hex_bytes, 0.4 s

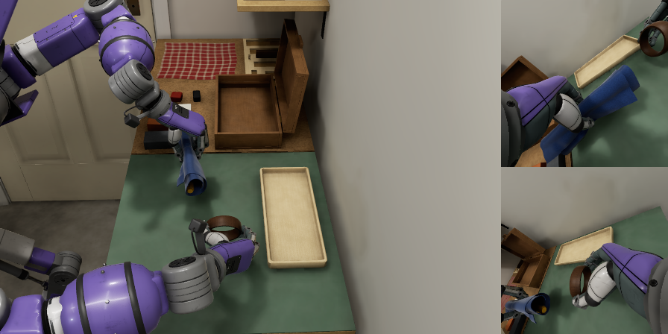R -41 696 607, -29 38 88, 92 36 15, 65, tips 15 10 125, 21 89 126, 4 91 126, -13 85 122. L -126 694 827, 0 100 4, -100 0 -9, 10, tips 17 -29 125, 20 -56 126, 4 -53 125, -13 -50 123. Base. Camera 1634, 1 66 75, 100 -2 0

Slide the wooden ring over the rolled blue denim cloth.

8008008008008008007A78008008008008008008008008008008008008008017697F681083FFEC800800800800800800800800800800800800800800800
